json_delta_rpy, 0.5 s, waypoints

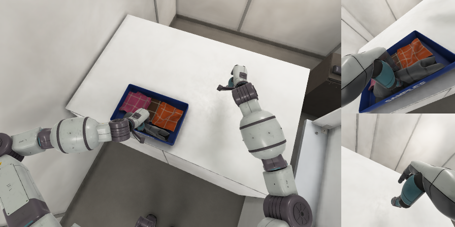R 1012 -7 963, 24 20 -95, 96 7 26, 37, tips 21 18 153, 22 98 155, 8 54 93. L 623 310 866, -1 0 -100, -100 -7 1, 12, tips 18 -35 154, 30 -66 156, 7 -69 158. Base. Camera 419 6 1847, 30 20 -93, 45 -89 -4

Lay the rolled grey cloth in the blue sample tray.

{"right": {"position": {"x": -0.3, "y": -0.1, "z": 0.3}, "thumb": {"thumb_x": 0.2, "thumb_y": 0.0, "thumb_z": 0.0}, "index": {"index_x": 0.0, "index_y": 0.2, "index_z": 0.0}, "middle": {"middle_x": 0.1, "middle_y": 0.1, "middle_z": -0.8}}, "left": {"position": {"x": 8.8, "y": 5.2, "z": -7.7}, "rotation": {"roll": -0.3, "pitch": -0.1, "yaw": -0.4}, "grip": 0.00, "thumb": {"thumb_x": 7.5, "thumb_y": -41.2, "thumb_z": -14.9}, "index": {"index_x": -1.0, "index_y": 26.6, "index_z": -11.7}, "middle": {"middle_x": 0.1, "middle_y": 18.5, "middle_z": -10.0}}, "base": {"forward": -0.1, "left": -0.4, "turn_left": 0.0}}
